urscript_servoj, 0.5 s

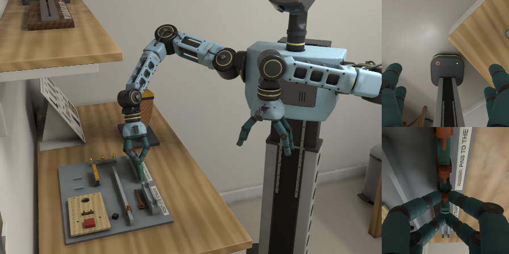R joints 39 110 -71 110 -62 44 33, 350 -468 90, 25 27 -93, -70 72 2, 5, tips 19 -11 129, 19 10 129, -19 5 131, -19 -5 131. L joints 104 18 -85 83 -78 101 -23, 473 29 311, 0 0 -100, 0 -100 0, 112, tips 19 66 131, 19 -66 131, -19 -66 131, -19 66 131. Torso joints 761. Base. Camera 1476 290 822, -82 -40 -41, -43 90 -1
servoj([0.6855, 1.9176, -1.2337, 1.9191, -1.0899, 0.7686, 0.5812]) # right
rq_move(244) # right
set_thumb([0.019, -0.011, 0.129]) # right
set_index([0.019, 0.010, 0.129]) # right
set_middle([-0.019, 0.005, 0.131]) # right
set_ring([-0.019, -0.005, 0.131]) # right
servoj([1.8170, 0.3124, -1.4751, 1.4521, -1.3548, 1.7654, -0.3980]) # left
rq_move(0) # left
set_thumb([0.019, 0.066, 0.131]) # left
set_index([0.019, -0.066, 0.131]) # left
set_middle([-0.019, -0.066, 0.131]) # left
set_ring([-0.019, 0.066, 0.131]) # left
set_torso([0.761])
set_base([0.000, 0.000, 0.0000])

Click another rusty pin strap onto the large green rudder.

servoj([0.6803, 1.9082, -1.2426, 1.9120, -1.0917, 0.7571, 0.5759]) # right
rq_move(255) # right
set_thumb([0.019, -0.004, 0.127]) # right
set_index([0.019, -0.002, 0.124]) # right
set_middle([-0.019, -0.011, 0.123]) # right
set_ring([-0.019, 0.012, 0.122]) # right
